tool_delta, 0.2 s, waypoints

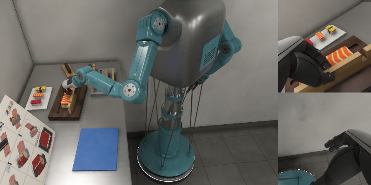R 388 1062 1324, -49 86 -13, 46 38 80, 96, tips 15 -12 123, 21 106 124, 4 106 125. L -356 810 985, -1 94 33, 100 1 -2, 7, tips 15 -36 125, 20 -59 125, 4 -58 126. Base. Camera 1794, 1 64 77, 100 -1 0

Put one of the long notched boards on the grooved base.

R500499500499500500500t500500500i500500500 L499500502499498500493t499500500i499500500m500500501 B500500500
